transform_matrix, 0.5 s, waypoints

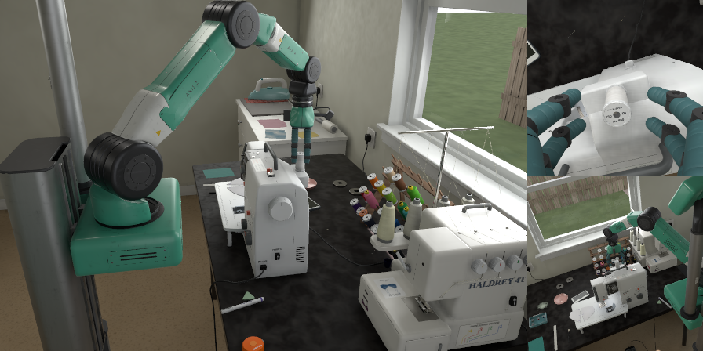R 519 345 331, 0 0 -100, -26 -97 0, 68, tips 18 -42 147, 18 42 147, -18 42 147, -18 -41 147. Camera 179 -853 795, 17 90 -40, 98 -19 0
matrix: 0.965 -0.261 0.000 0.519 -0.261 -0.965 0.002 0.345 -0.001 -0.002 -1.000 0.331; gripper: 0.068; thumb: 0.018 -0.042 0.147; index: 0.018 0.042 0.147; middle: -0.018 0.042 0.147; ring: -0.018 -0.041 0.147

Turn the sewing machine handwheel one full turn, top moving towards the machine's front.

matrix: 0.874 -0.486 -0.004 0.522 -0.482 -0.868 0.121 0.304 -0.062 -0.104 -0.993 0.368; gripper: 0.073; thumb: 0.018 -0.045 0.147; index: 0.018 0.045 0.146; middle: -0.018 0.044 0.146; ring: -0.018 -0.044 0.146
